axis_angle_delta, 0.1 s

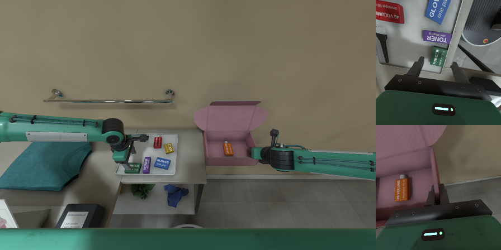R 515 -331 85, 66 0 -75, 0 -100 0, 9. L 453 263 99, 1 -1 -100, -100 -2 -1, 73. Base. Head 0 47. Camera 134 0 679, 68 0 -73, 0 -100 0

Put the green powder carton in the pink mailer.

right position: 0.0 0.0 0.0; rotation: 0.95 -0.31 -0.03 0.4; gripper: 0.0
left position: -0.6 1.9 -1.1; rotation: 0.14 0.01 -0.99 3.5; gripper: 7.2
base: 0.0 0.0 0.0
